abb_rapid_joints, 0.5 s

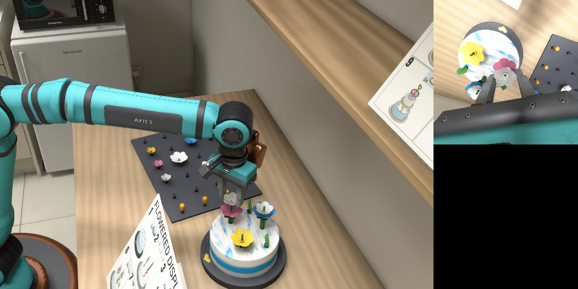R joints 11 13 82 0 85 -60, 780 -133 183, 1 0 -100, -76 65 0, 41. Camera 670 -948 982, 7 79 -61, 100 -8 1
MoveAbsJ [10.6,12.9,81.8,0.2,84.7,-59.9], vmax, fine, tool0;
g_MoveTo 41.3;

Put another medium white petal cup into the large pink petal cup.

MoveAbsJ [10.7,13.0,83.9,0.2,82.5,-60.0], vmax, fine, tool0;
g_MoveTo 38.9;
